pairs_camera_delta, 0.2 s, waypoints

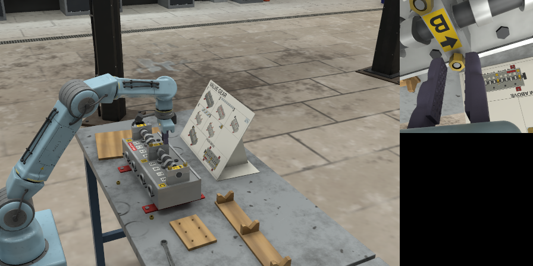R -132 19 1655, -2 90 43, -29 -42 86, 20. Base. Camera 922, 1 -90 -43

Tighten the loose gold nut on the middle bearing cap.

position x=-6 y=+2 z=-4 rotation rx=+1.3 ry=-44.5 rz=-21.1 grip=-1 | base forward=+0 left=-1 turn_left=+0.0
